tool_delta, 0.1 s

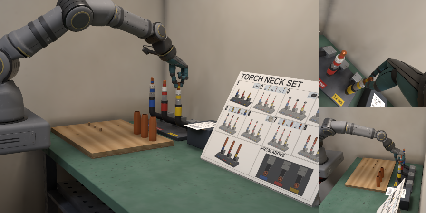R 70 199 1523, 2 100 3, 85 -4 52, 2, tips 12 30 105, 13 50 106, 6 38 58. Base. Camera 396, 0 18 98, 100 -1 0

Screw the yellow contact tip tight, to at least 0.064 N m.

R500500500500500500505t502496499i499504500m500500500
